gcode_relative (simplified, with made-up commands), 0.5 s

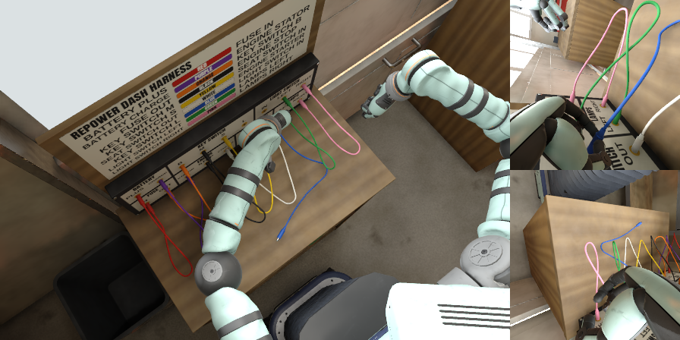R 520 -363 164, 57 -31 -76, -22 83 -50, 10, tips 14 23 90, 15 56 92, 6 36 62. L 633 -138 116, 48 0 -87, -1 100 0, 1, tips 14 -29 90, 15 -47 92, 6 -38 53. Base. Camera 302 155 1075, 25 -18 -95, -59 -81 0

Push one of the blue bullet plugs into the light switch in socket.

T1 G91 G1 X0.0 Y0.0 Z0.0 A0.0 B0.0 C0.0 S10.6
T2 G91 G1 X8.1 Y-2.1 Z1.4 A-0.1 B6.4 C0.2 S0.0
T2 M100 (thumb) 0.7 -1.4 -1.1
T2 M100 (index) 0.7 1.2 -1.2
